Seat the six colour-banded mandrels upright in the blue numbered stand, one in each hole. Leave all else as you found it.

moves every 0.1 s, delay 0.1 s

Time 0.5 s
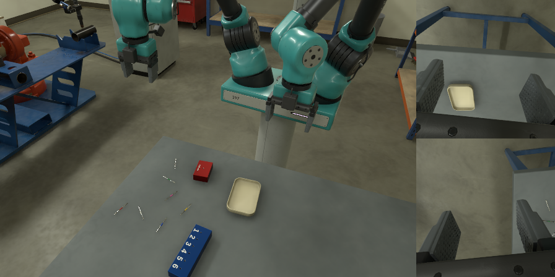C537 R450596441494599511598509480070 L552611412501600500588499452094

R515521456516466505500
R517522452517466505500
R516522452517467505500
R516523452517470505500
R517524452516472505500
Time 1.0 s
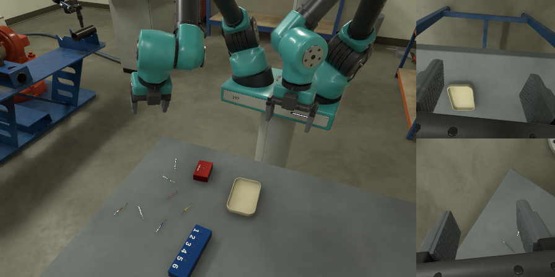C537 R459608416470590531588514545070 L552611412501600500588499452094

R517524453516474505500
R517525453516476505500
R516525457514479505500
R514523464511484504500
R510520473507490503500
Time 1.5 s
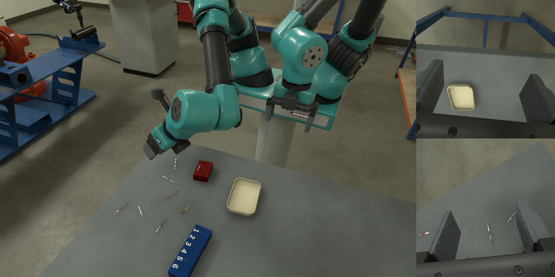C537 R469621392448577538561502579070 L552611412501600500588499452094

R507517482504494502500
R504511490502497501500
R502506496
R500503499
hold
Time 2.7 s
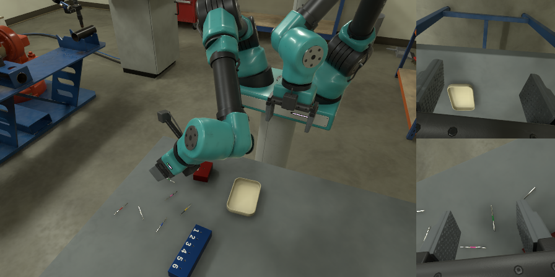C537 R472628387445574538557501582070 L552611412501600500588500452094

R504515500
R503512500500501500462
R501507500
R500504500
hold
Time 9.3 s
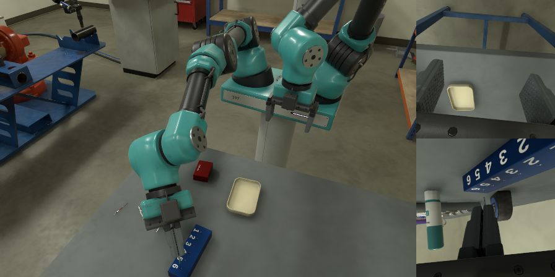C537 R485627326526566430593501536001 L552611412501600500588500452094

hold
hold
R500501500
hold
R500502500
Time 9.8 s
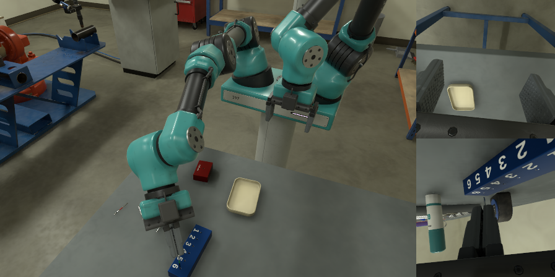C537 R485628326527567430593500536001 L552611412501600500588500452094

R501503500
R501504500
R500503500
R499504500
R500504500
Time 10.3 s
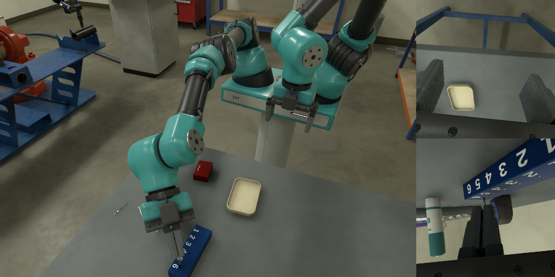C537 R485630326527567430593500536001 L552611412501600500588500452094

R500505500
R500505500
R500505500
hold
hold
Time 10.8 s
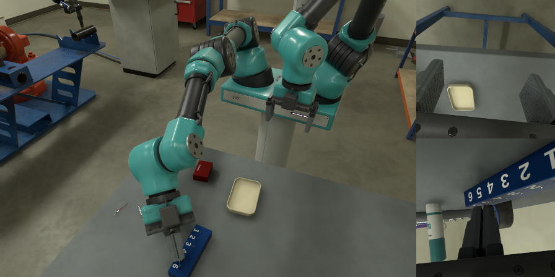C537 R485632326527567430593500536001 L552611412501600500588500452094

hold
R500500500500500500523
hold
hold
hold
hold
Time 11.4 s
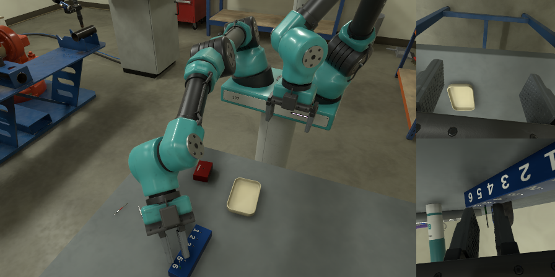C537 R485632326527567430593500536024 L552611412501600500588500452094

hold
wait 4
R497493508501499502500
R494487518502496507500
R492486525506490518500
R492493528510484529500
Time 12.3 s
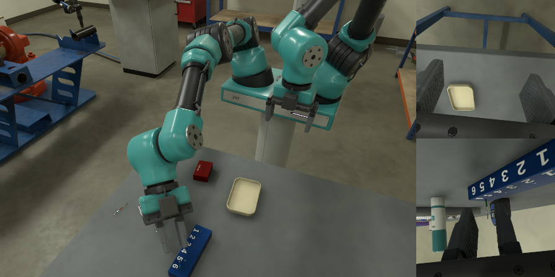C537 R483628333522573435589511543024 L552611412501600500588500452094

R492495528512480534500
R492496528513478536500
R492497527512476536500
R494499526512475535500
R494500525512474534500
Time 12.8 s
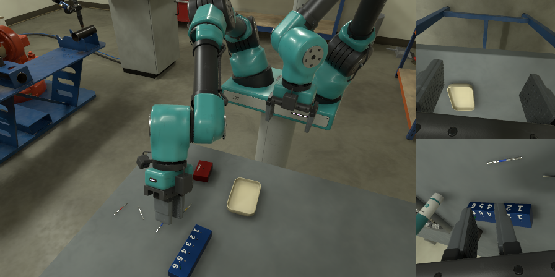C537 R478626348490589455542544579024 L552611412501600500588500452094

R496500525512472533500
R497502525512471532500
R498503524511470530500
R499504525511469528500
R500506526511468527500
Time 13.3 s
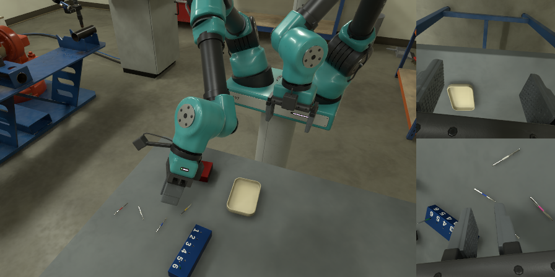C537 R477627362461582459468529590024 L552611412501600500588500452094

R500509524509470523500
R500511521507474518500
R500512518506480513500
R500512513505487508500
R499509507503494504500
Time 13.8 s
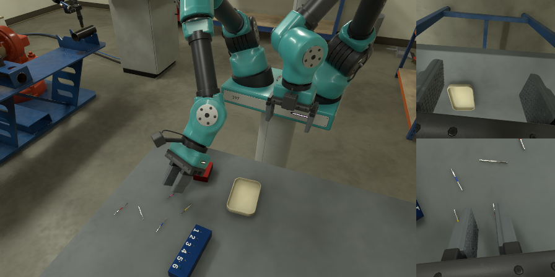C537 R477633373455574451427501568024 L552611412501600500588500452094

R499505502501498501500
hold
R500500500
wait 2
R500504502500501500492
R500508503
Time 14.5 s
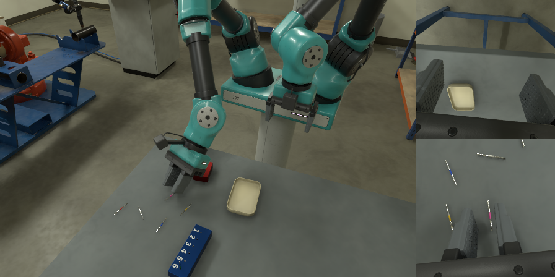C537 R477635374455574451426500568024 L552611412501600500588500452094

R500509502500501500500
R500507501
R500505500
R499504500
hold
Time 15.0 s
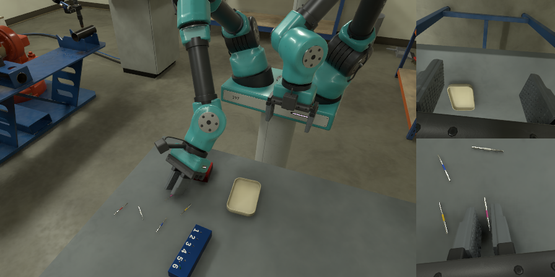C537 R477638374454574451427500568016 L552611412501600500588500452094

hold
R500502500500500500484
R500501500
hold
hold
hold
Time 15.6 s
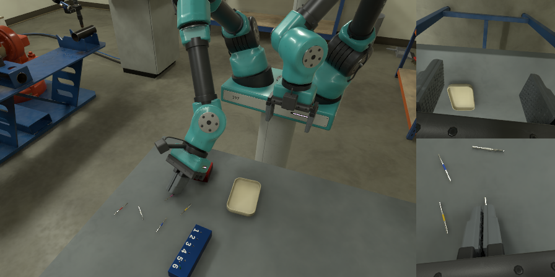C537 R477638374454574451427500568001 L552611412501600500588500452094

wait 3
R499500500
R499498500
R500496500
R500494500
R500494500
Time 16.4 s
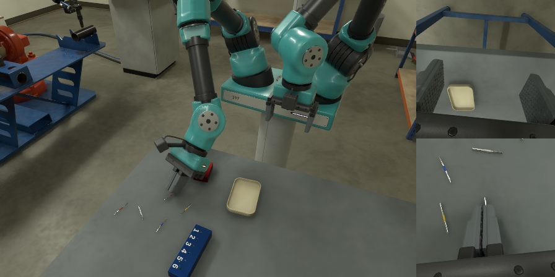C537 R476636374454574451427500568001 L552611412501600500588500452094

hold
hold
hold
R500494495498506496500
R500487489496514491500
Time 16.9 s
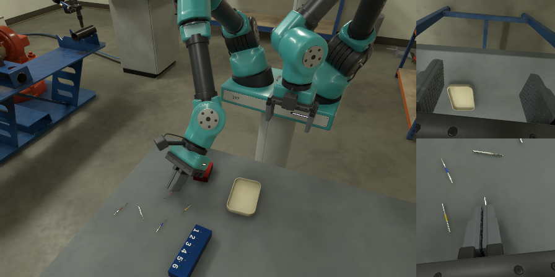C537 R476635374454575451428501569001 L552611412501600500588500452094

R501485482493521485500
R501487478492527480500
R502489476491530476500
R503490476490530474500
R504492475489530472500
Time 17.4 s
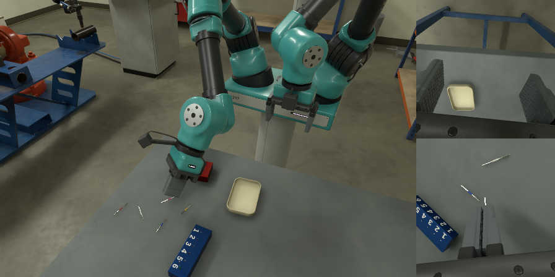C537 R477628362465585460479534592001 L552611412501600500588500452094

R504493476489529471500
R505495476489528470500
R507496475489527470500
R508498475489525469500
R508498474488524467500
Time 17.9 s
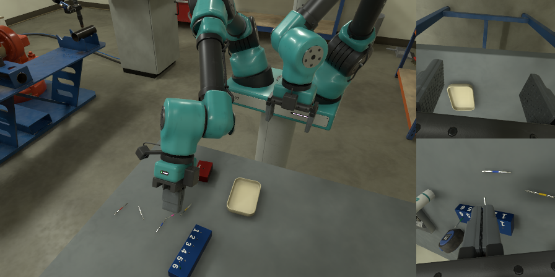C537 R481625348495588453549543576001 L552611412501600500588500452094

R508498473488524466500
R509499473489522467500
R509501474490518470500
R508502477491514474500
R506504483493510481500
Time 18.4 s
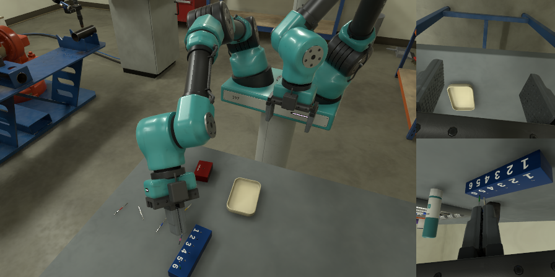C537 R486625334522572434590512543001 L552611412501600500588500452094

R504506488496507487500
R502506494498503494500
R500503498499501498500
hold
R500501500
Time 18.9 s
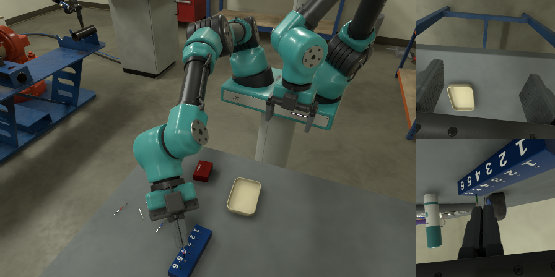C537 R487627331526566430593502536001 L552611412501600500588500452094

hold
hold
R500500500
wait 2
R500501500
R500503500501500499500
R500504500501500498500
R500504500
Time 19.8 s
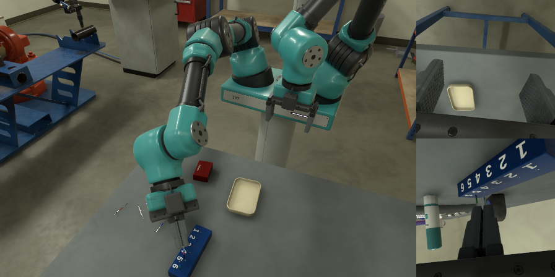C537 R487628331527567430593501536001 L552611412501600500588500452094

R500503500
R500503500
R500503500
R500504500
R500506500
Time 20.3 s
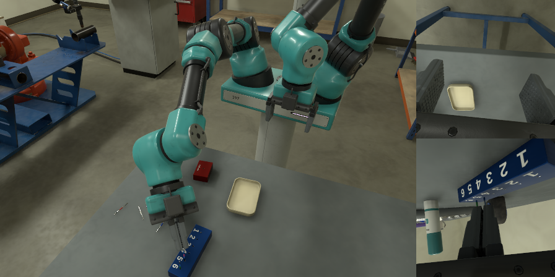C537 R487630331527567430593500536001 L552611412501600500588500452094

R500506500
R501505500
hold
hold
hold
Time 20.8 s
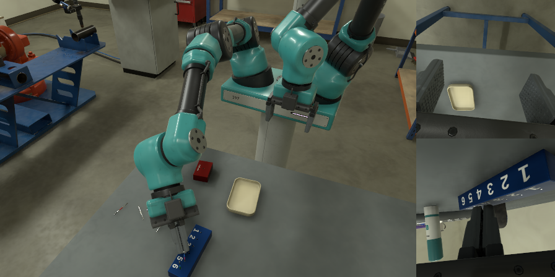C537 R487632331527567430593500536001 L552611412501600500588500452094

R500500500500500500523
hold
hold
hold
hold
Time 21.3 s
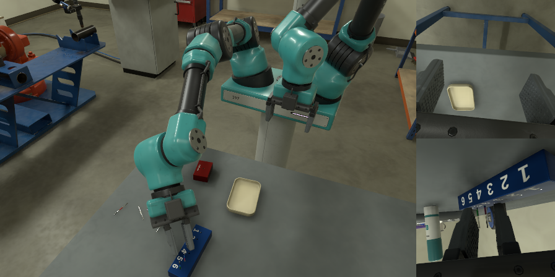C537 R487632331527567430593500536024 L552611412501600500588500452094

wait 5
R497493507501498502500
R495487515501496506500
R494487518503491516500
R495493519506485526500
R496495518508481531500
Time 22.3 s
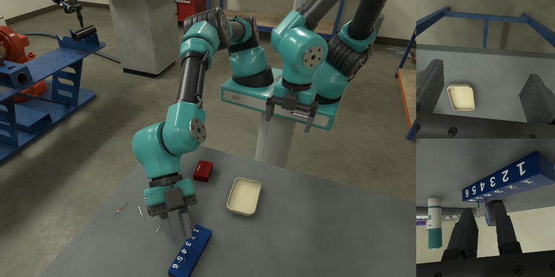C537 R485628337522573435588514546024 L552611412501600500588500452094

R496496518508479533500
R497498517508477534500
R498498516508476533500
R499499515508476531500
R500500514508476531500
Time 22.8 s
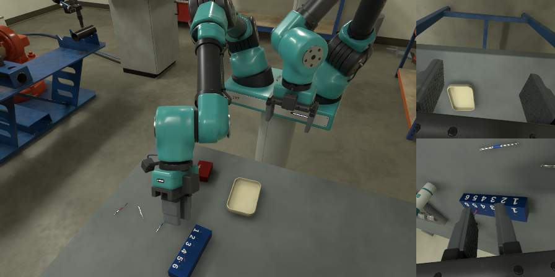C537 R483626346495587450540547579024 L552611412501600500588500452094

R501501514508475530500
R501501514508474529500
R502502514508473528500
R503504514508472527500
R504504515508471526500
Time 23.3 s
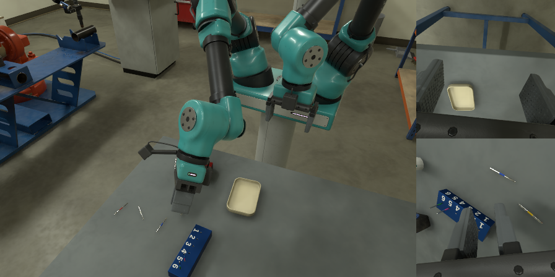C537 R484627354470583454471538588024 L552611412501600500588500452094

R505506515508471525500
R505508514506473521500
R505510513505477517500
R503511510504483512500
R503512508504488508500
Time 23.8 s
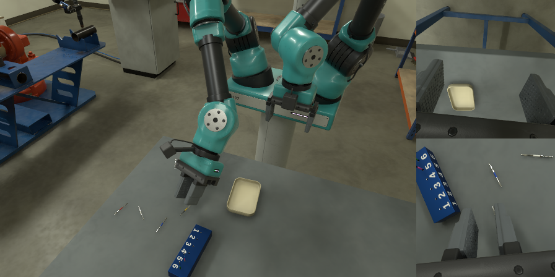C537 R486631362461575446423506563024 L552611412501600500588500452094

R501509505502494504500
R500504502
hold
hold
hold
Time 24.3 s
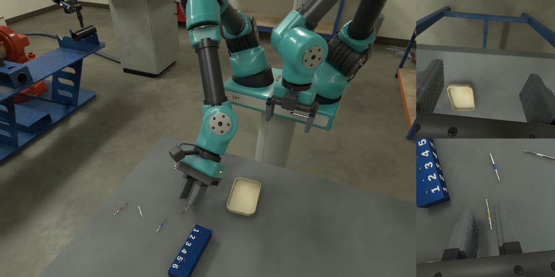C537 R487634364462574445418500557024 L552611412501600500588500452094

R499504500500500500492
R499508501
R499509501
R500507500
R500505500
R500503500
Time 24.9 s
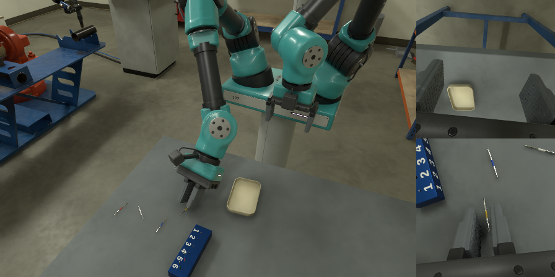C537 R487638364462574445418500557016 L552611412501600500588500452094

R500502500
hold
hold
R500502500501500500484
R500501500
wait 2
